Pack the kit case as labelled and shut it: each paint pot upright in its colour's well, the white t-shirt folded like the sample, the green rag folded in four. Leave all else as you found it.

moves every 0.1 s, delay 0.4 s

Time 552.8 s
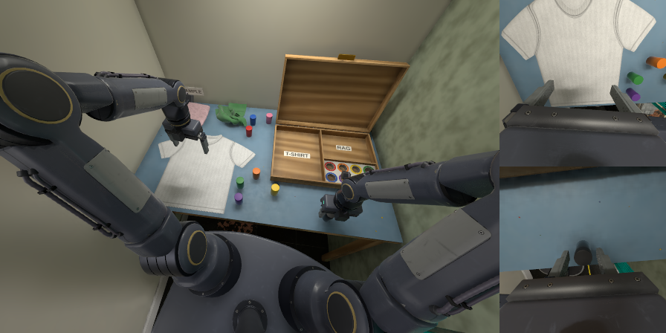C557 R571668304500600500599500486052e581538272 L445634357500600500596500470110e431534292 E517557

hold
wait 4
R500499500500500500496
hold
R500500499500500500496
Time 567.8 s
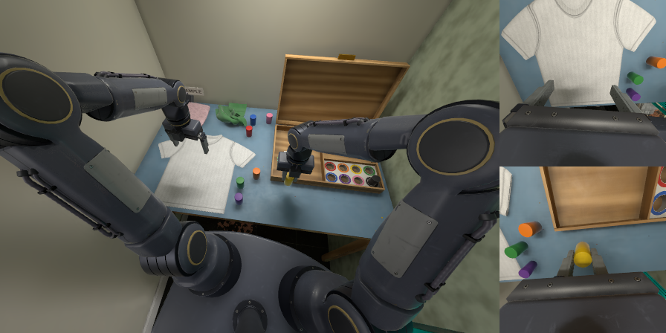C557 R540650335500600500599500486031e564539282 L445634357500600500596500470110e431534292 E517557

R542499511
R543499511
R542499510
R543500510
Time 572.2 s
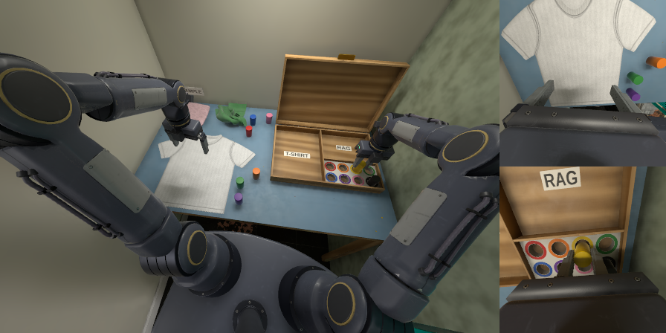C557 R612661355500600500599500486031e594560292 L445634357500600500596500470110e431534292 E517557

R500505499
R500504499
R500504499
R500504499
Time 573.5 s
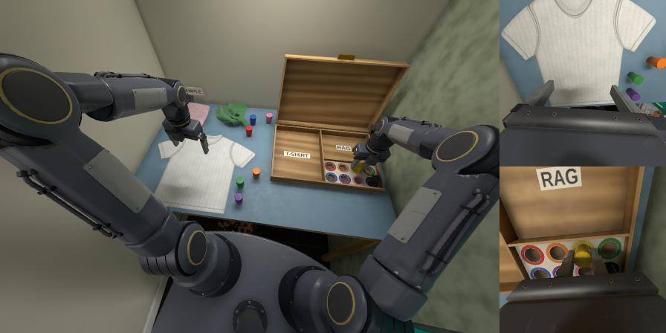C557 R612666355500600500599500486031e594562293 L445634357500600500596500470110e431534292 E517557

R500499499500500500510
R500499499500500500506
hold
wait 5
R500495499
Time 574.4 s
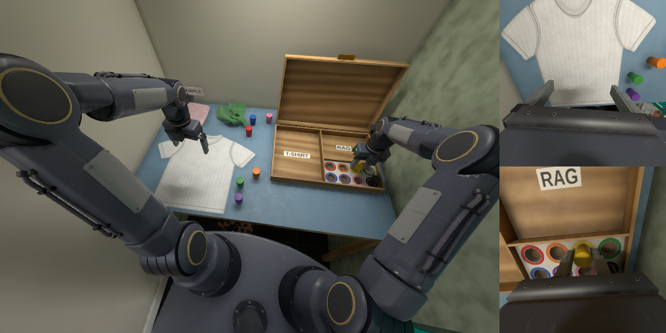C557 R612666355500600500599500486037e594562293 L445634357500600500596500470110e431534292 E517557

R500489499
R499478499
R497471499
R486471499
R474475498500500500503
R463485497
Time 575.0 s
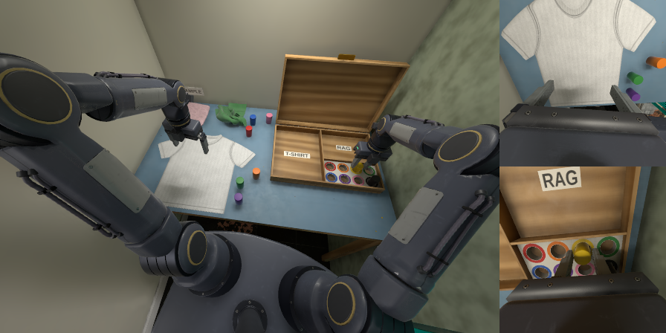C557 R612661355500600500599500486037e594560291 L445634357500600500596500470110e431534292 E517557

R458495496500500500504
R457499497
R456499497500500500504
R456499497
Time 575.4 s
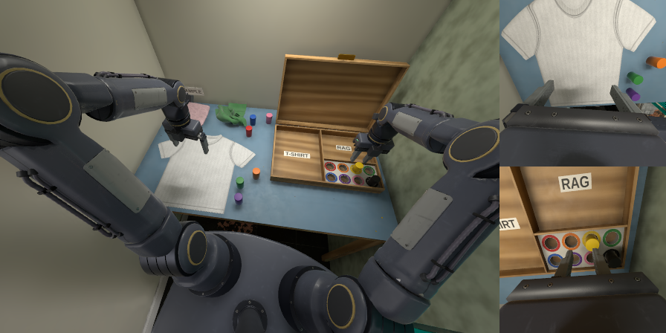C557 R604651355500600500599500486037e590555289 L445634357500600500596500470110e431534292 E517557

R456499496
R456500496
R457500496500499501503
R456500496
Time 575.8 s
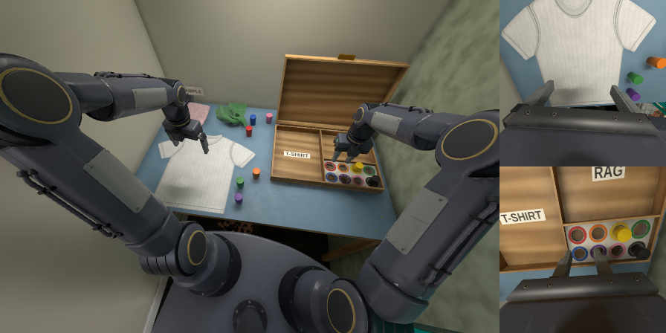C557 R586651354501600500599500486041e583550288 L445634357500600500596500470110e431534292 E517557

R456499497
R455499496
R457499496500500500503
R456499496
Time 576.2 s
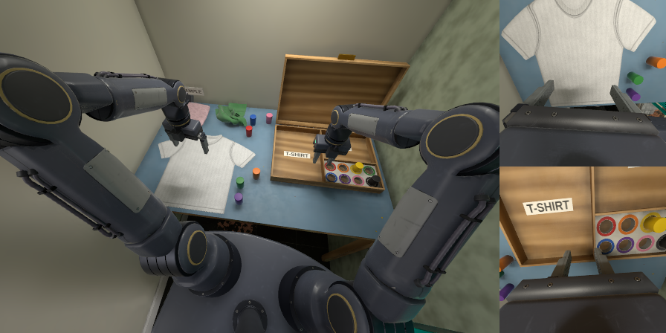C557 R565651353500600500599500486044e573547289 L445634357500600500596500470110e431534292 E517557

R456499497
R457499497
R456500496
R457499496
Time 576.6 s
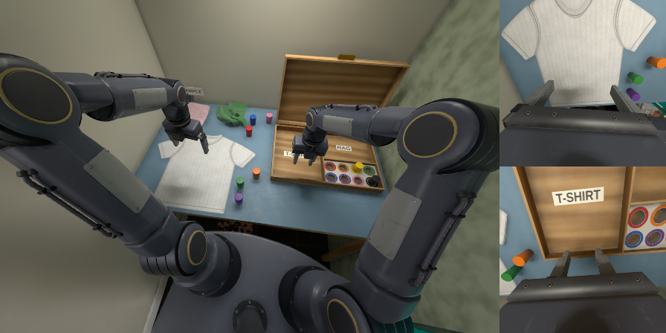C557 R545651351500600500599500487047e564546291 L445634357500600500596500470110e431534292 E517557

R456499497500500500504
R456499497
R458502497
R467513496
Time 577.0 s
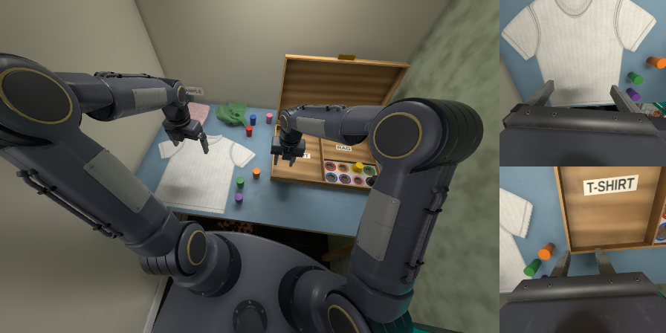C557 R529651350500600500599500487047e556546292 L445634357500600500596500470110e431534292 E517557

R476526497
R487532499
R497530499
R501522499
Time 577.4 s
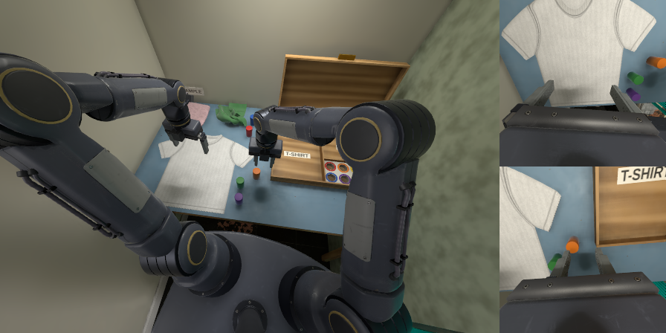C557 R509653349501600500599499486047e543550295 L445634357500600500596500471110e431534292 E517557

R501515499
R501506499
hold
hold
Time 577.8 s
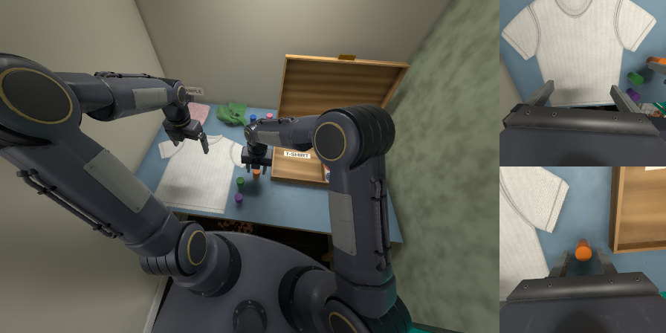C557 R505666349501600500599499486051e538556300 L445634357500600500596500470110e431534292 E517557

hold
hold
hold
hold
R501499499
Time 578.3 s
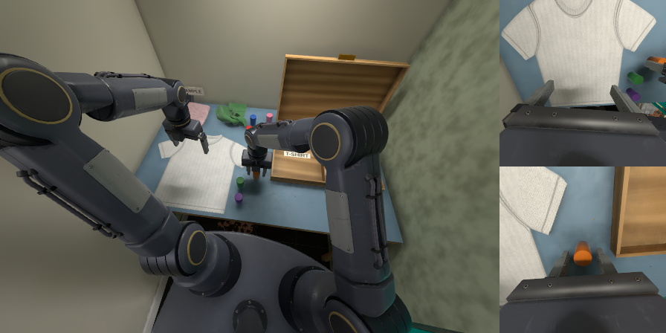C557 R506668349500600500599500486051e538557301 L445634357500600500596500470110e431534292 E517557

hold
hold
R501500499500500501496
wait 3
R500499499500500500496
hold
R500499499500500500496
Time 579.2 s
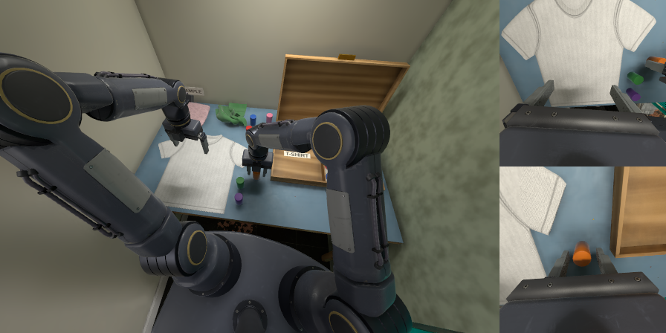C557 R506668349499600500599501486051e539557301 L445634357500600500596500470110e431534292 E517557

hold
R501499499500500500496
hold
R501499499501500500496
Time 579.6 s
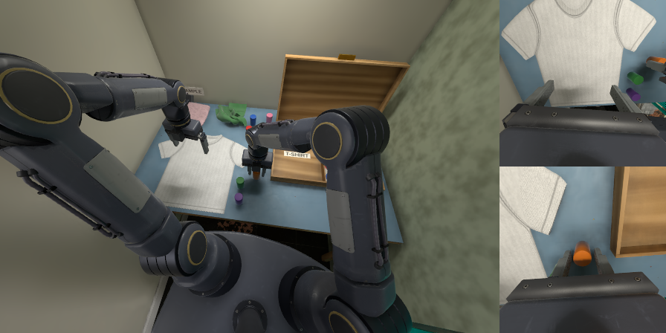C557 R506668349499600500599500486040e539557301 L445634357500600500596500470110e431534292 E517557

hold
R500499499500500500496
hold
hold
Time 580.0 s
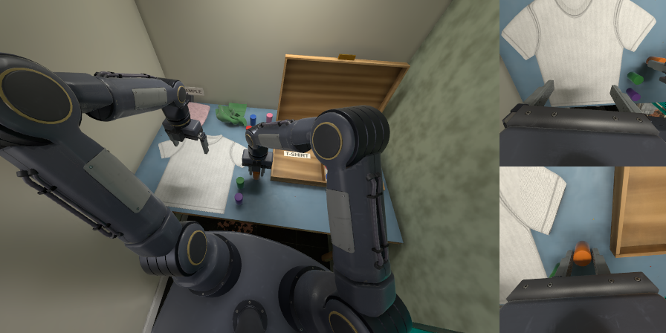C557 R506668349500600500599500486032e539556301 L445634357500600500596500470110e431534292 E517557

R501495499
R501489499500500500496
R500479499
R502470499
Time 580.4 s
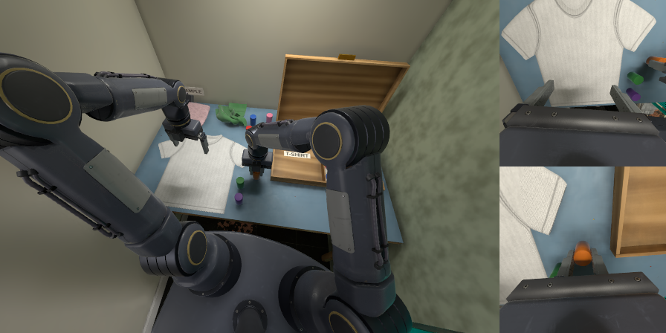C557 R506668349500600500599500486031e539556301 L445634357500600500596500470110e431534292 E517557

R510465499
R519468500
R531480502
R541493502
